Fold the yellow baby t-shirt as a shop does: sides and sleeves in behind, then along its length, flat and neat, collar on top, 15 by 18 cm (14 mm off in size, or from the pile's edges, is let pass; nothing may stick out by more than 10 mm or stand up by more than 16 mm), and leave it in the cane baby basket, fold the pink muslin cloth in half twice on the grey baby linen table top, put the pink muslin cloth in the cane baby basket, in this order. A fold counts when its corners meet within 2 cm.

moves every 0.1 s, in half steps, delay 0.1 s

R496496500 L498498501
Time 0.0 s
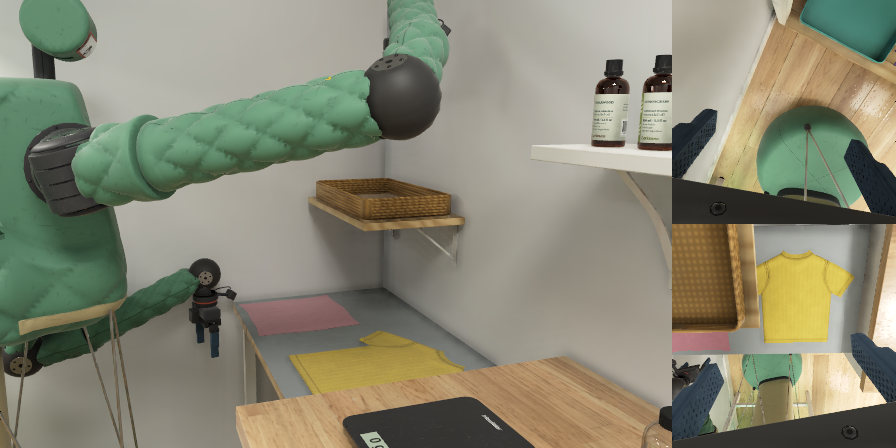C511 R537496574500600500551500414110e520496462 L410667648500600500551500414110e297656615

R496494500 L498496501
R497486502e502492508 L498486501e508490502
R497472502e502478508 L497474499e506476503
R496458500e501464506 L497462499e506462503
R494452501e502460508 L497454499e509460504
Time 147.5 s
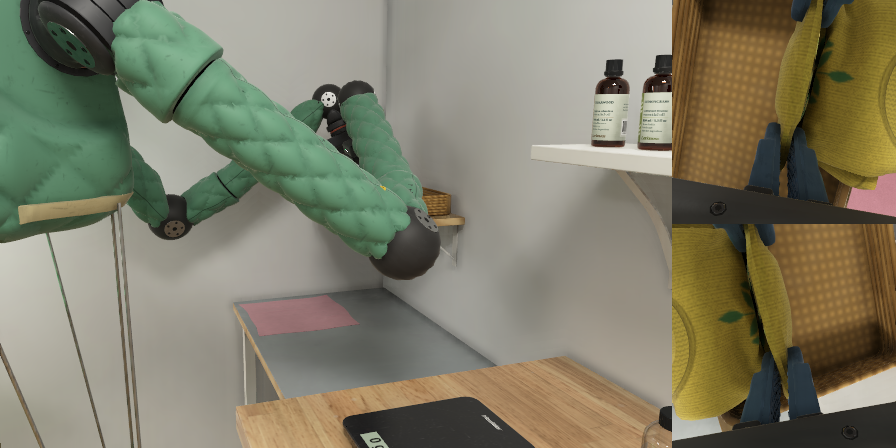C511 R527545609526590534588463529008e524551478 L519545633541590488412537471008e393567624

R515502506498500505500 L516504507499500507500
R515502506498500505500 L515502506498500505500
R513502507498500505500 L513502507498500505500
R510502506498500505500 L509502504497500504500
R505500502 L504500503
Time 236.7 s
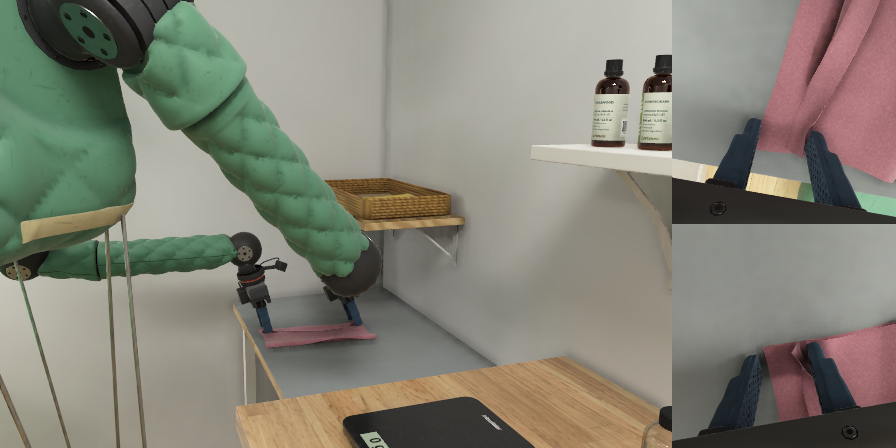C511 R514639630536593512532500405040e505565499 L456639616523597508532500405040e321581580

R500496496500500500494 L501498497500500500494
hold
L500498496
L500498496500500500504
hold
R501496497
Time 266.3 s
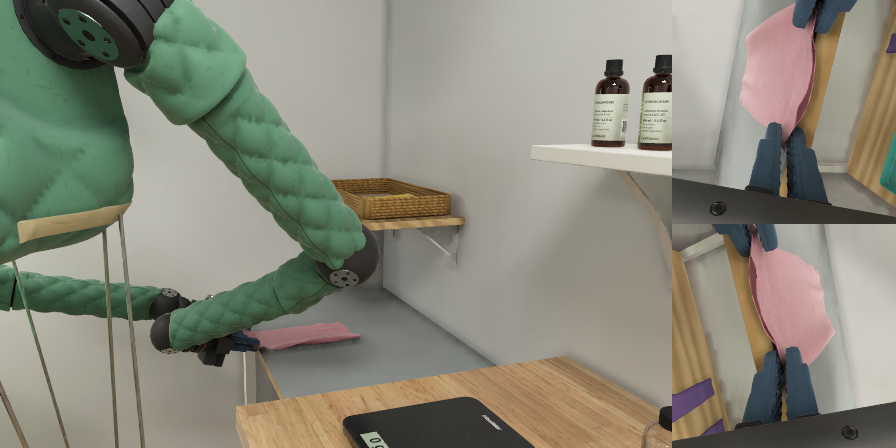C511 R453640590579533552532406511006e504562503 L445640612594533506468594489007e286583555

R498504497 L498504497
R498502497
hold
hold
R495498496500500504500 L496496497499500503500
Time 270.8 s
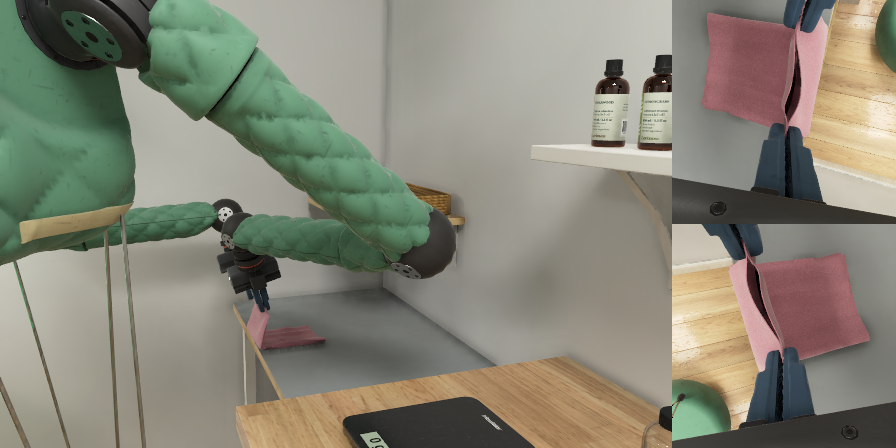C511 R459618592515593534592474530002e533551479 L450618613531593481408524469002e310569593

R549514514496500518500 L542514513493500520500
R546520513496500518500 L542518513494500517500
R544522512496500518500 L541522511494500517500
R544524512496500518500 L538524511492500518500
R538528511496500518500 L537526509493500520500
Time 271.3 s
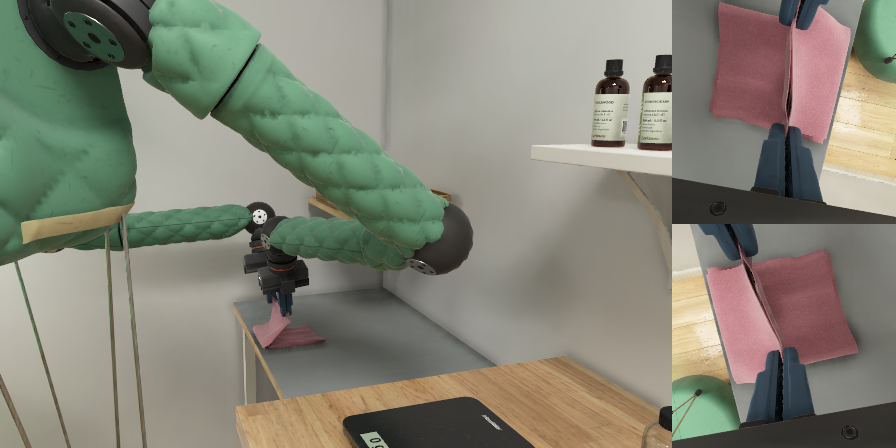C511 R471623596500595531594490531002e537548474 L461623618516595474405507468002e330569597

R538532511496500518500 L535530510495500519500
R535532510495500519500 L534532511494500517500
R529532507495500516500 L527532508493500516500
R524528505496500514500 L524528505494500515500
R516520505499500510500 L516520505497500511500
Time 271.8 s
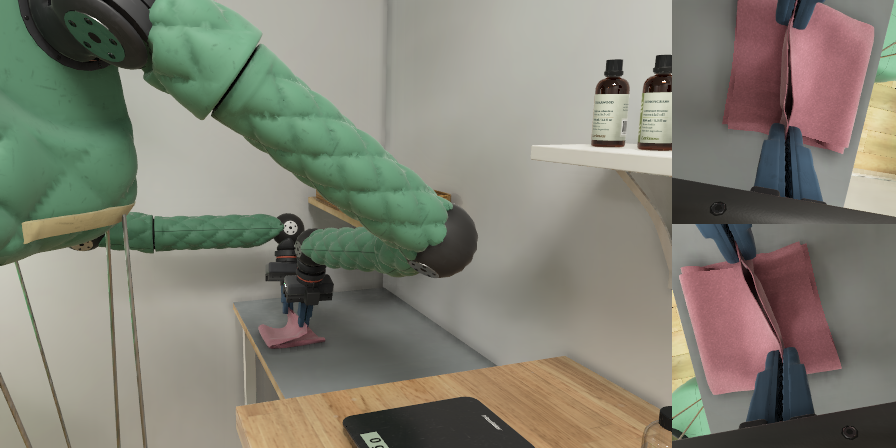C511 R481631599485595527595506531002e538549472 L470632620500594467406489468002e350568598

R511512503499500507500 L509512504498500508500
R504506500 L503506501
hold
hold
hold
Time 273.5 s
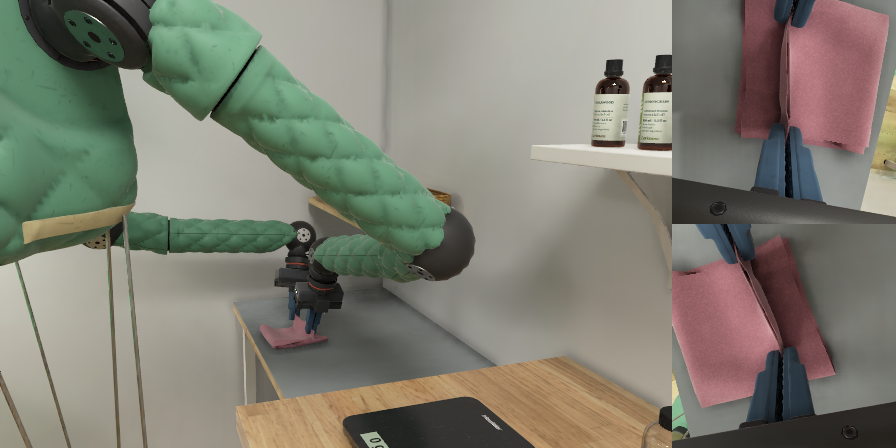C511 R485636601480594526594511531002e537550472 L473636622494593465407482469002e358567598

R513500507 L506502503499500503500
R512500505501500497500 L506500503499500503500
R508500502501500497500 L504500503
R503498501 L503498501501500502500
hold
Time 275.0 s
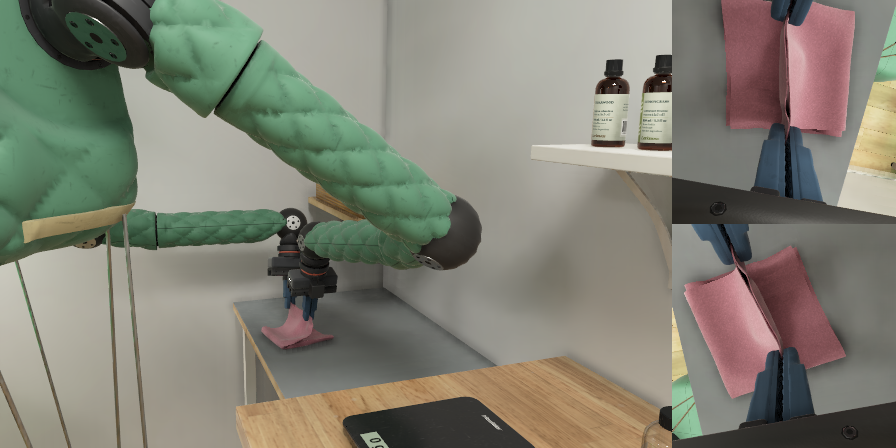C511 R482626600489595528594501535002e540546473 L470626621501596470407490465002e349567599

R463458484500496491500e504488519 L463462484507496487500
R461462480501494493500e503488517 L461464480507496487500
R462464478501494493500 L461466480507494487500
R460464479501496493500 L460468479508494489500
R463470479501496493500 L463474479506496490500
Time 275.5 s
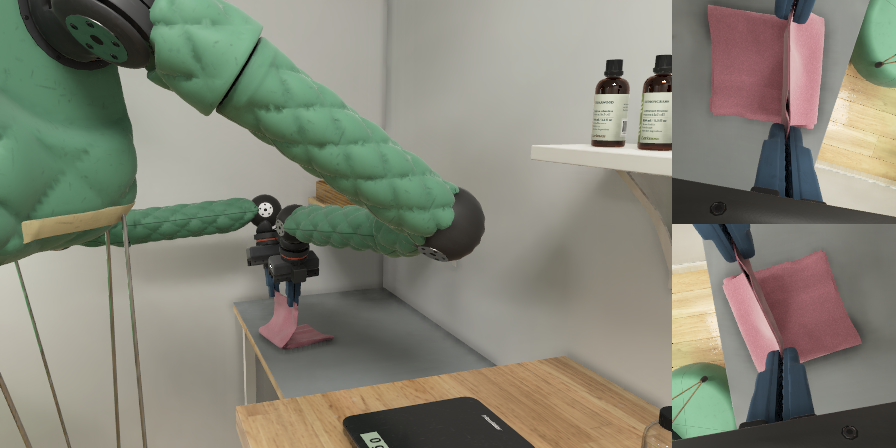C511 R473616596495596528592494539002e541543474 L460617617513596476408503460002e332568599

R467474482499496494500 L469476481504498491500
R474480487500496496500 L476480486503498494500
R483486491500498496500 L484488488503498496500
R492492493 L492492493
hold
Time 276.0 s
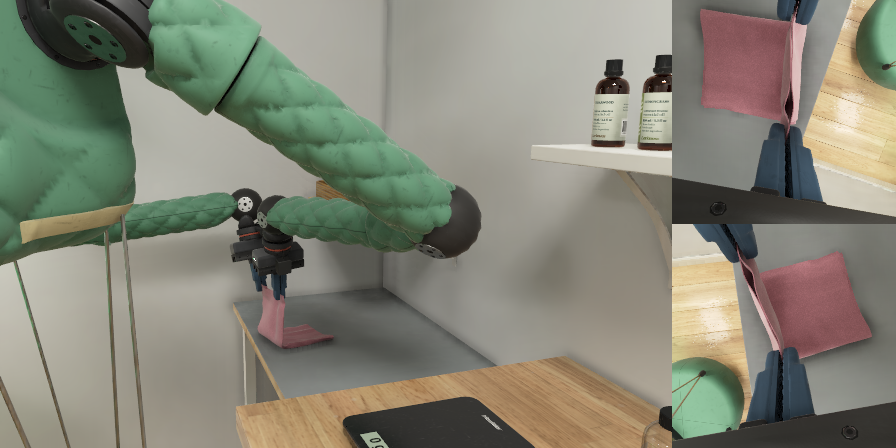C511 R466611593499596527590489541002e541542476 L454613613520596480410510459002e320568597

hold
hold
L499498498502500499500
hold
R500496496
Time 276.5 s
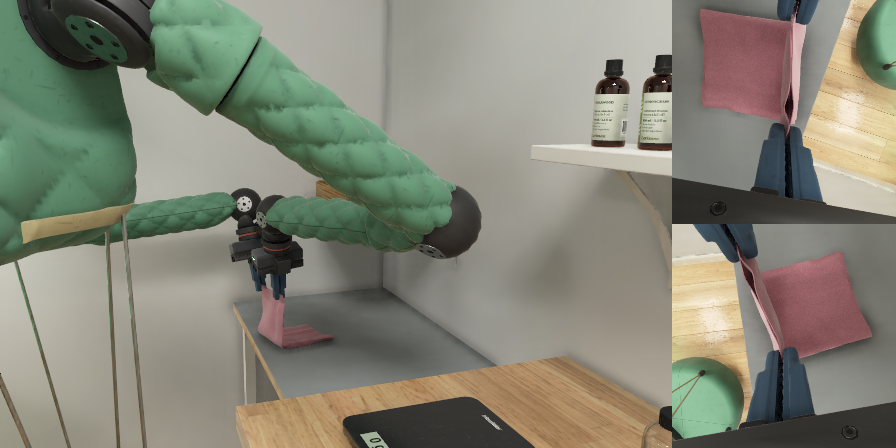C511 R466611593499596527590489541002e541542477 L453613613520596481410510459002e319568597

hold
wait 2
R503492498 L503492498
R507486501 L507486501
R516480505 L514480504
R523478508 L517480506
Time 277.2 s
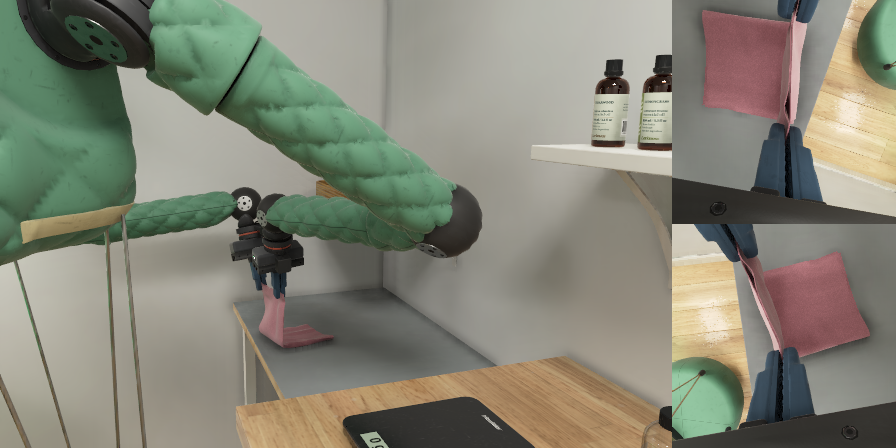C511 R467610593499596527590489541002e541542477 L454612613520596481410511459002e320568597

R532484512 L526486510498500501500
R536496514 L533496514
R537506513501500502500 L536508514499500503500e556506501
R536512514 L533512514499498503500
R535518513503498501500 L530516513499498503500
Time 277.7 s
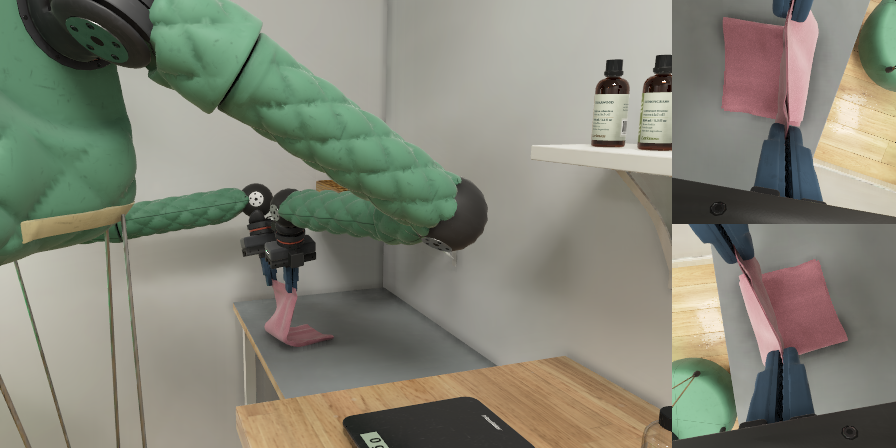C511 R474608597498596527590490541002e543539476 L461611617519596479409509459002e328568599

R532520512 L527518512499498503500
R529524511e499498507 L526522509497500504500
R525526511501498502500 L524524510497498506500
R525530511 L522526511497498506500
R523532508 L521528509497498506500
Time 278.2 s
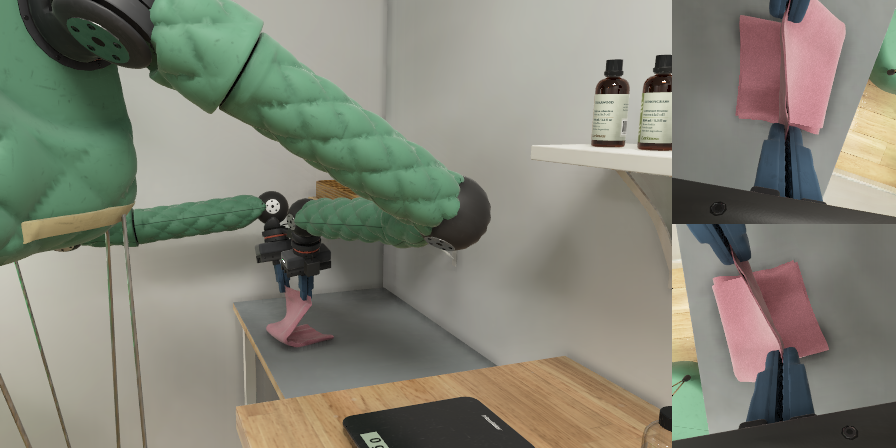C511 R483614601497596529590490542002e544539476 L468617620516596477410505457002e337569598

R520532507501498502500 L518530508496498505500
R518532508 L517530506497498506500
R516532507503498501500 L515530506495498507500
R515534506503498501500 L515530506495498507500
R514538504501498502500 L510534506493498508500
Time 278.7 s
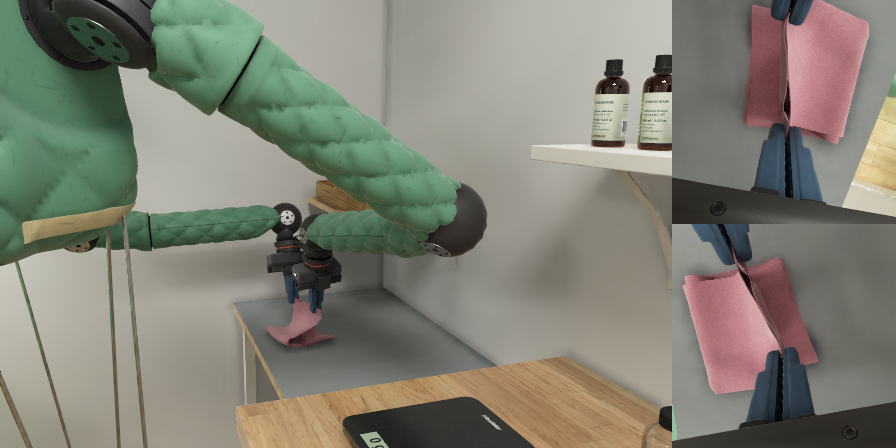C511 R488623603495596529589491544002e542541475 L474625622511596473410497456002e347569598

R511538503501498502500 L508532502493498508500
R508534502502498503500 L505530502495498507500
R504528500 L503524501495498507500
R502520499503498501500 L500518500497498506500
R499514498 L500512500497498504500
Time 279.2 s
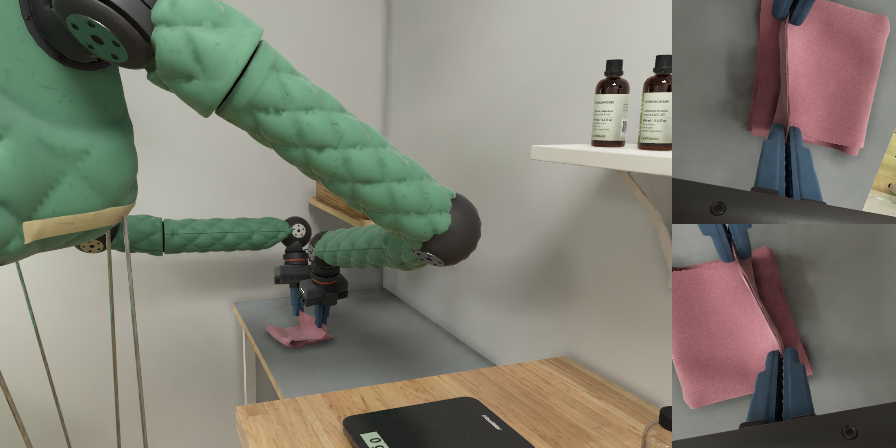C511 R491633605492595530589493545002e540545475 L476634623504595468412488455002e355569597

L500506500
hold
hold
R499498498
hold
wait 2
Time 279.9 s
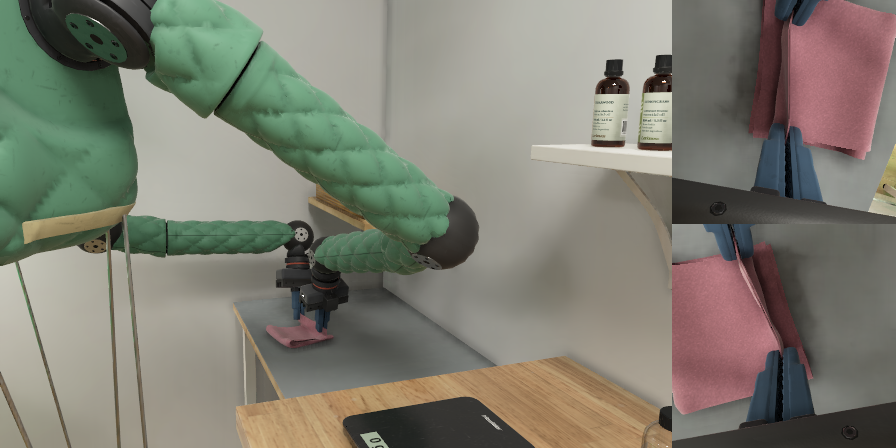C511 R491636605492595531589493546002e539546474 L476636624503594466412486454002e357569596

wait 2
R495490498 L494490497
R492480498 L488482495502500499500
R486468496e503488514 L483472494504500495500
R482460492 L479466491503500494500
R476454490499498498500 L475462489503500494500
R474452487 L472460486505500493500
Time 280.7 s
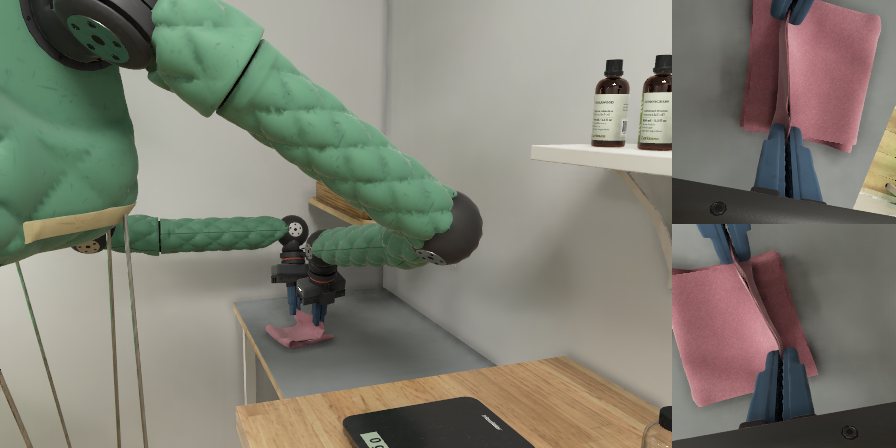C511 R489630604492595531589492546002e540544475 L473631623505595469412490454002e351569597

R472452486499500498500 L467460486505500493500
R468456484 L468462484504500491500
R466458485501500497500 L465464483505500493500
R465460483 L462468482505500493500
R464462481499500498500 L464468481505500493500
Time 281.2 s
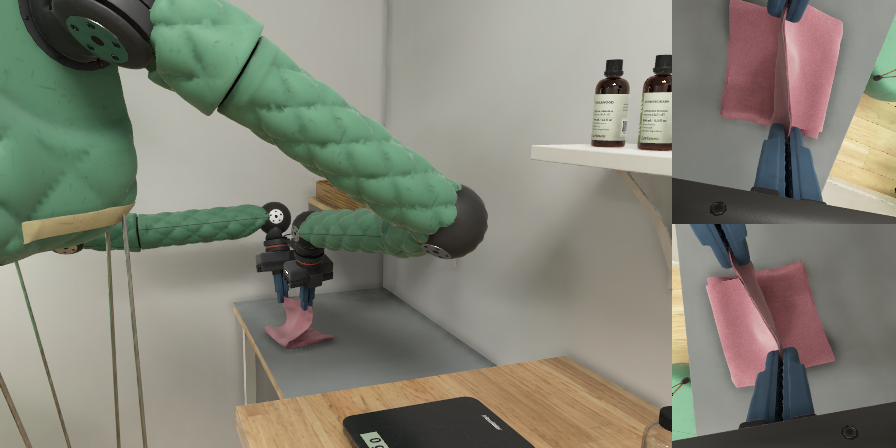C511 R481619601493595531588491546002e542542474 L466622619512595473412498453002e337570597

R464460481499500498500 L463470479505500493500
R467464482 L466472480503500494500
R470470483501500497500 L471476484503500494500
R476478486e500494512 L477482488
R485484490 L485486490
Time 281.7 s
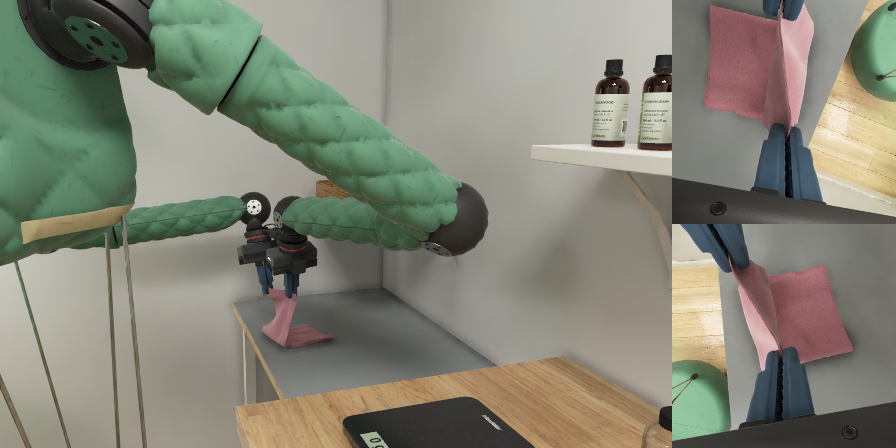C511 R472611597495595531588490546002e543541475 L457615615519595476412506453002e324570596

R494490494 L493492492502500499500
hold
L499498498
hold
hold
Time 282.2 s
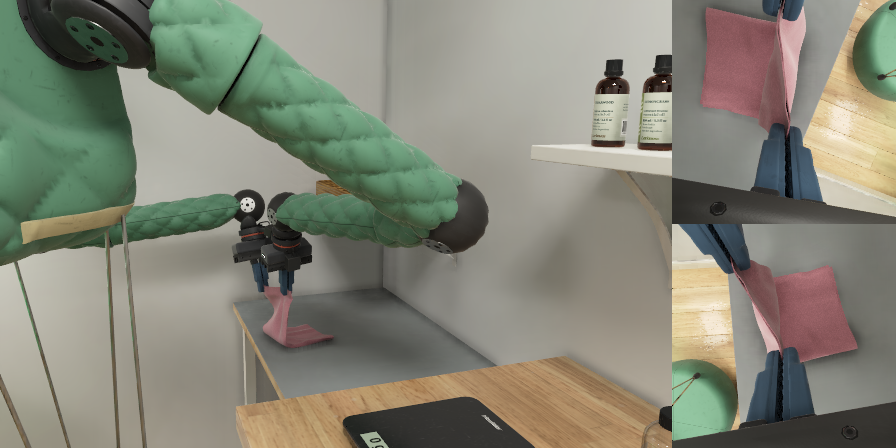C511 R470609596495595531588489546002e543540475 L455614614520595477412507453002e321569596

hold
R507498501 L504500500
R515502506 L512504505
R524506510 L521508509
R530510513 L526512510
R535516513 L530516513499500503500
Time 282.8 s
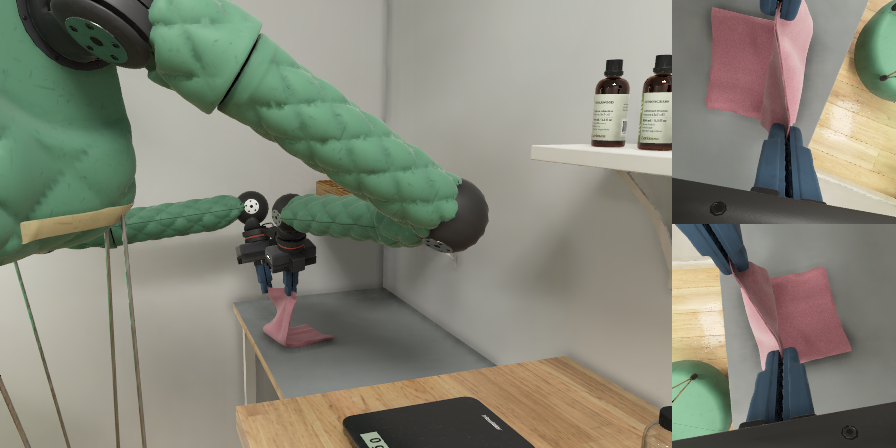C511 R474610598496595530588489546002e543540475 L458615615520595477412507453002e324570596

R535522513 L530518513497500504500
R534530511501500502500 L530522513498500505500
R533532509499500503500 L527528512498500505500
R530534508 L526528510498500505500
R528534509 L525530511497500506500
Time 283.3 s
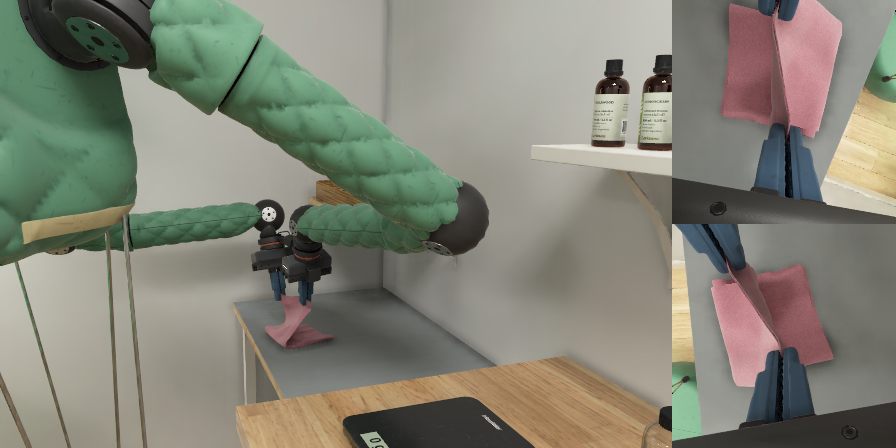C511 R482618602494595530588491546002e543541475 L466622619516595475412503453002e334570597

R526538509501500502500 L523530512495500507500
R523540508 L523530512496500509500
R520540507499500503500e486510512 L520532512496500509500
R517540506499500503500e486510515 L518532508494500510500
R515536506499500503500e487510514 L516528507494500510500
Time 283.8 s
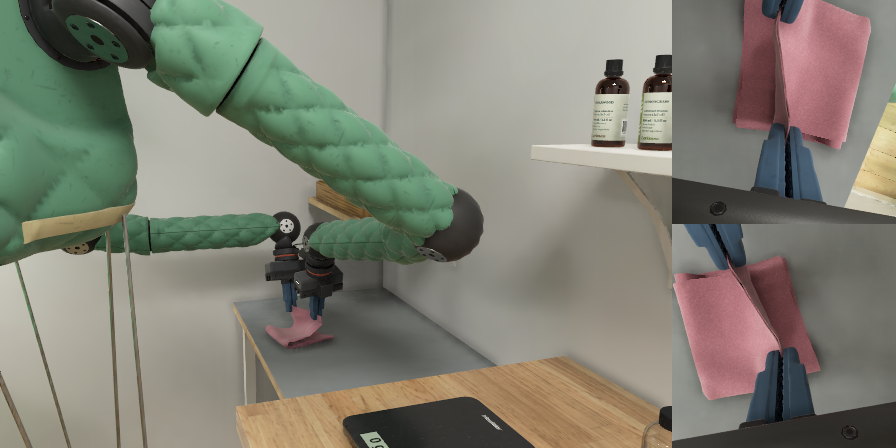C511 R488628604492595530588493546002e541543475 L472631622509595470412494454002e346570597

R510532501 L515524506496500509500
R505522502501500502500 L509518504497500506500
R503514501 L505510502497500504500
R500506500 L503504501499500503500
hold
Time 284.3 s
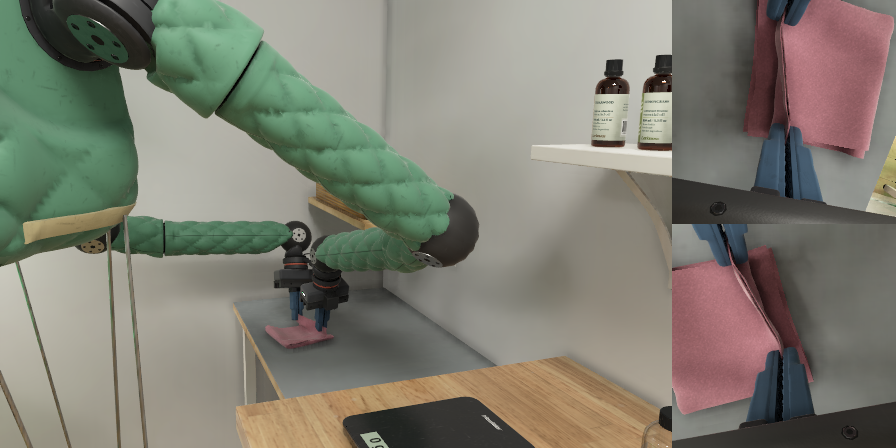C511 R491635606490595530589494546002e539545476 L475636623503594466412487454002e355569596

hold
hold
R499496498 L499494498498500501500
R500494500 L503492501
R500492500 L506490503497500504500
R499490498500500500514 L508490502498500505514
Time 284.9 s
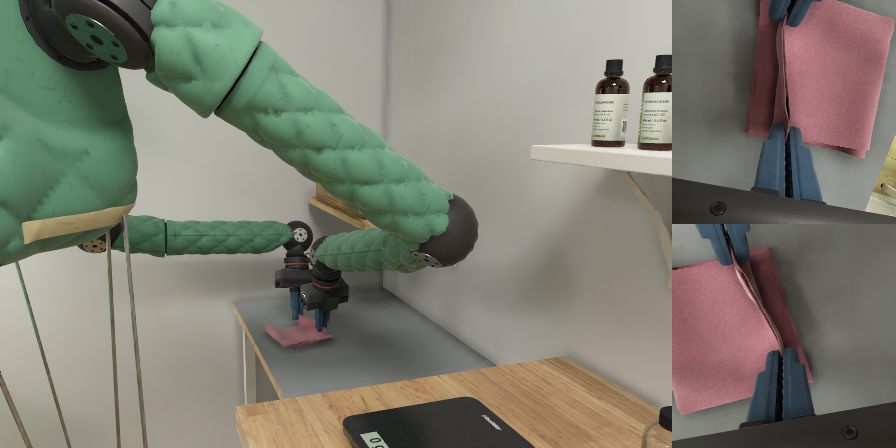C511 R491635606490595530589494546002e539545476 L476636624502594466412486454002e356569597

R501492497500500500506 L508490502499500503506
R501494497502500499516 L505492502499500503516
R499496498501500497500 L503494501
R499494498501500497518 L503492501500500500507
R500492500501500497500 L500492500501500497500
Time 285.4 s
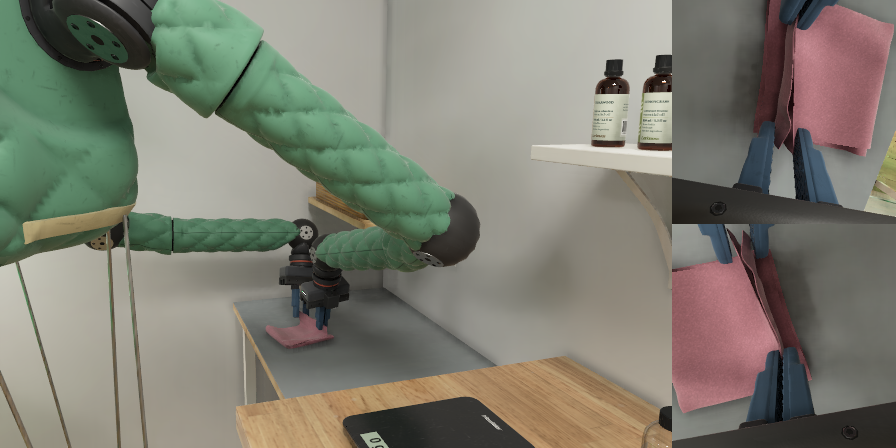C511 R491634605491595530588494546002e539545475 L478635625499594465413482454018e360567597

R500488500503500496500 L501488502503500494500
R500482500503500494500 L500484500505500493500
R501478497503500494500 L498476501506500490500
R500474496503500494500 L498472501505500488500
R497472495 L496472500507500487500
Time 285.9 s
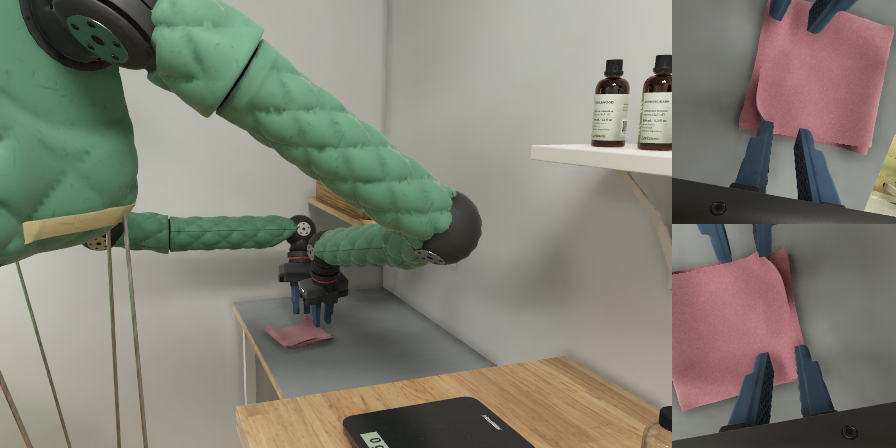C511 R492631606495595532588489546020e540544475 L478632625504594467412488454020e357568598

R495474496503500496500 L495476498506500490500
R494480497 L494482497503500494500
R496490497 L496488497
hold
hold
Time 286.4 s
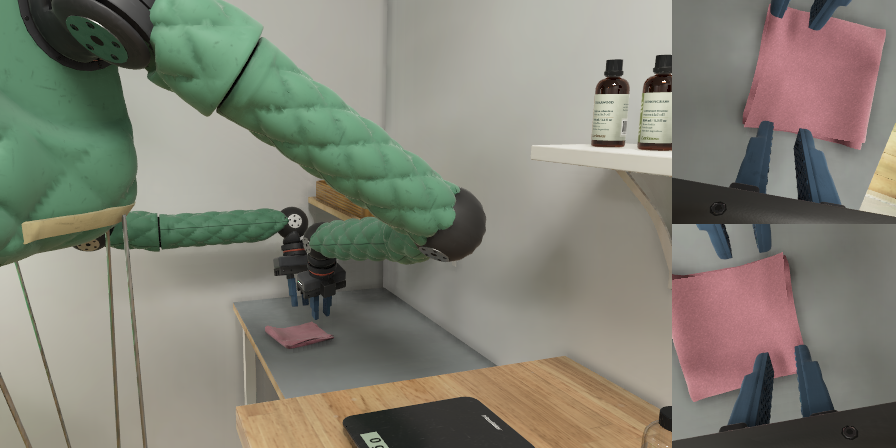C511 R491626605497594534588486546020e542543474 L477627625511595471411496454020e351568598

hold
R496496493500500500496 L504498500503502498496
R491496489500500500492 L509500504506502499492
R487498485 L516502507511502499500
R485498481502500499497 L521504509513502499497
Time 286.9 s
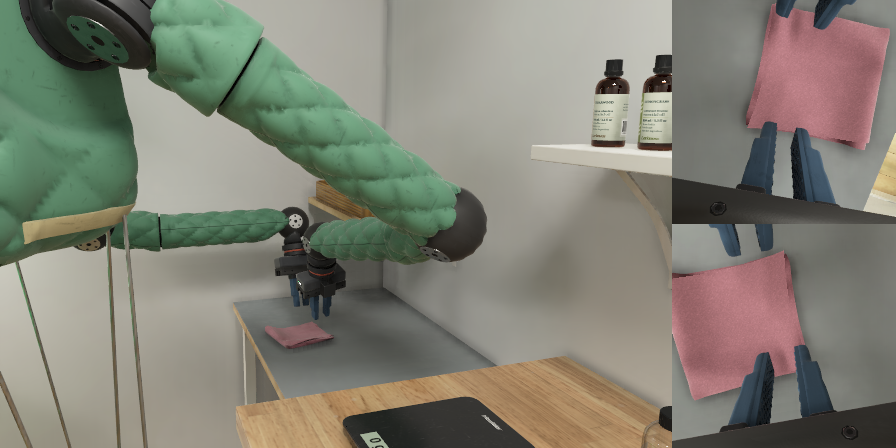C511 R490626604497594533588486546012e542543473 L478627626512595472411498454012e352568598

R483498478 L525508507515504498500
R480498477503500501500e500502496 L526512509516506500500
R476498477 L523520508518506499500
R478500478501500502492 L518522508517504497492
R477502479 L512528505517504497500
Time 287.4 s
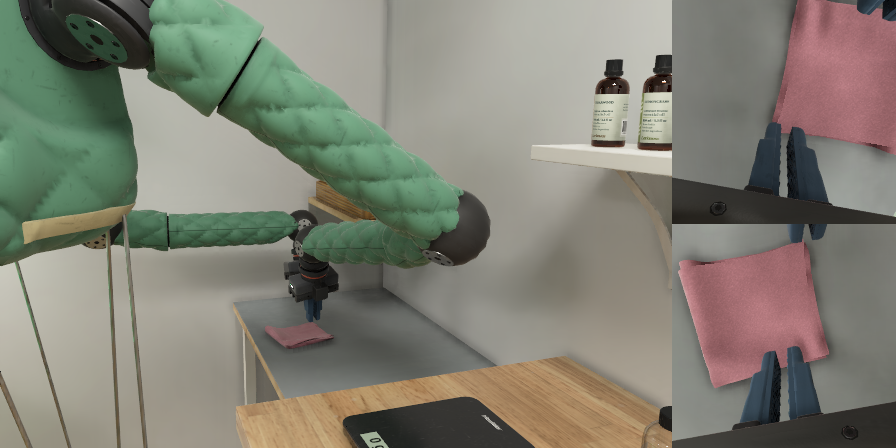C511 R486627599497594535588486545008e542544470 L485631628511598485409504458008e357567598

R476504482503500501500 L509526504517504497500
R478506485 L504526500515504498500
R481506487 L502522499513504499500
R485504490 L502516499511504499500
R489502492 L500510500509502500500
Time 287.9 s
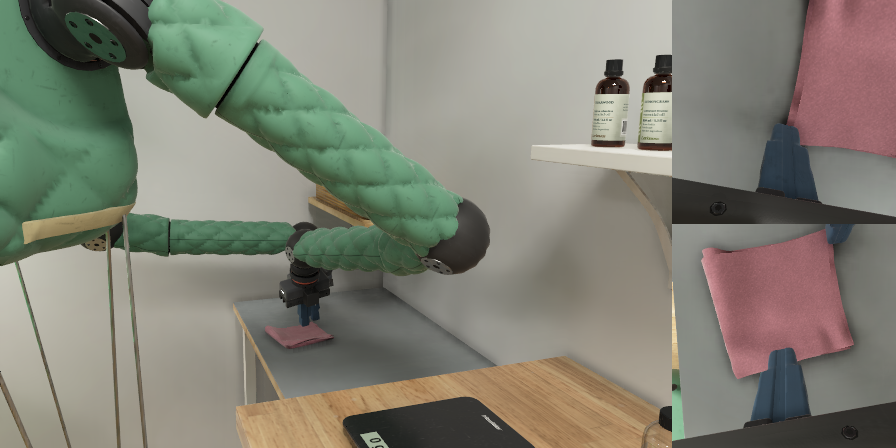C511 R481628595496593536588486545000e541546467 L487638629512599498408511462000e358568597

R493500495
L499500498
hold
hold
L497498499
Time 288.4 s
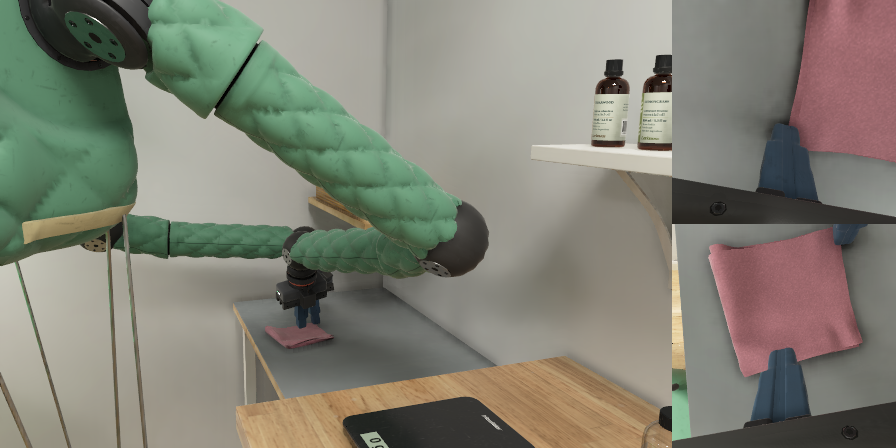C511 R479629594496593536588486545000e541547467 L487640629512599501408512464000e358568597

L495498498
L493500499
L495500498
L497500499
L497500499
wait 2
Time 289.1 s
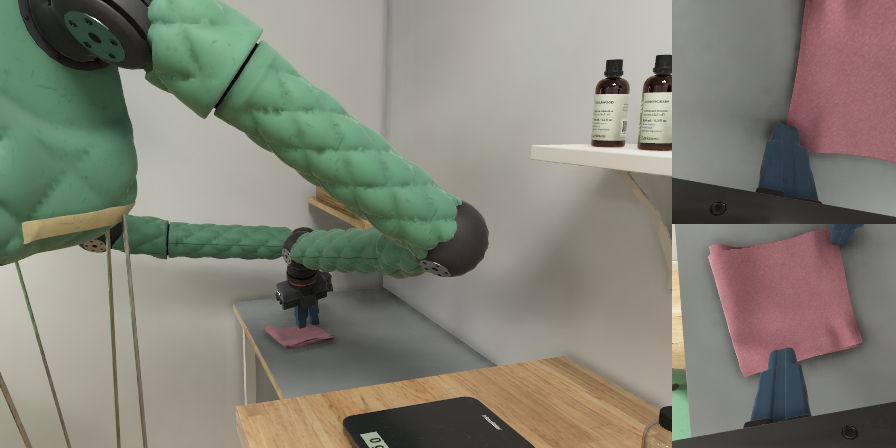C511 R479629594496593536588486545000e541547467 L486641629513599501408512464000e358569597

L496500497
hold
L493500495
L490500494
L490498494
L490500494
L488500495
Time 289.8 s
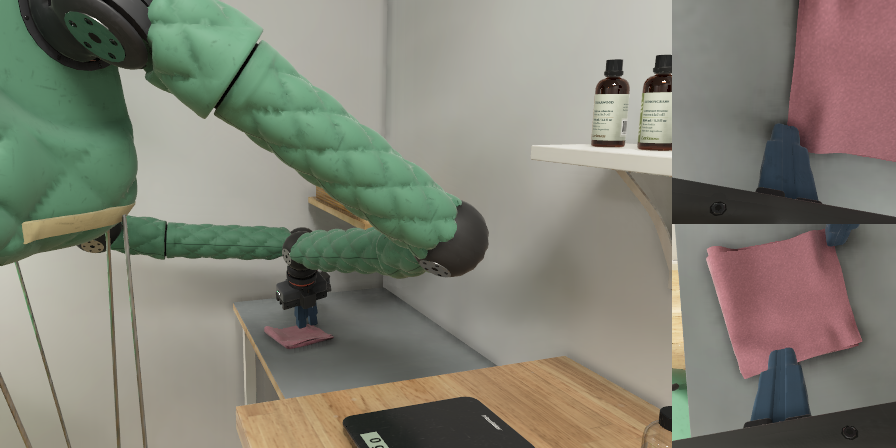C511 R479629594496593536588486545000e541547467 L485641629513599501408512464000e356569596

L489498497
L491500496
hold
hold
L496500497
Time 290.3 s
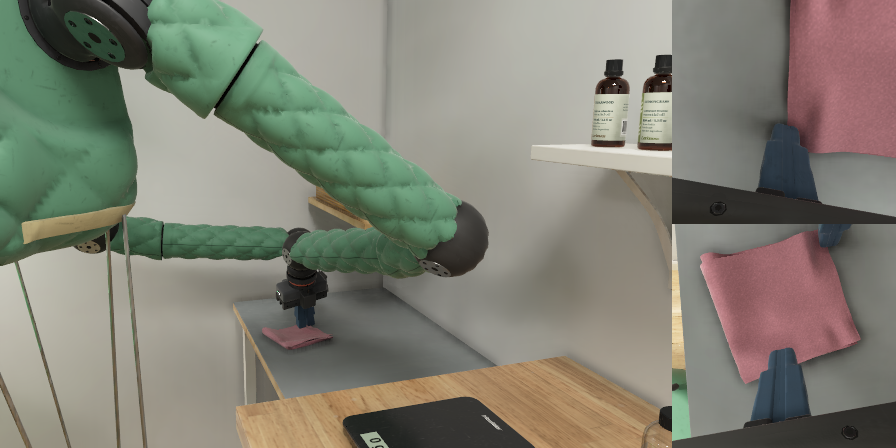C511 R479629594496593536588486545000e541547467 L483641628513599501408512464000e354569596

hold
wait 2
R500500500501498502514 L496490497497498499500
R501502502499498503516 L495480496
R501506502499498503500 L493468495497496499500
R500506504500496504508 L488462491496494500500
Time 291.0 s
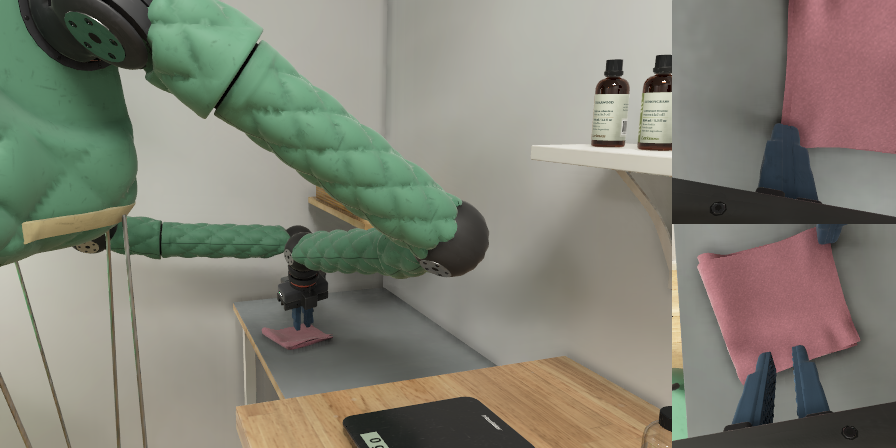C511 R480630595495593536588487546016e541547467 L483639627513599500408512462000e353569597

R502510503498496505500 L476462482496492500500
R503510505498496505508 L467466475496490500500
R502512503498494505500 L460474470494490501500
R502510503498494505508 L458480466494492501500
R502510503498496505500 L455488466494494501500
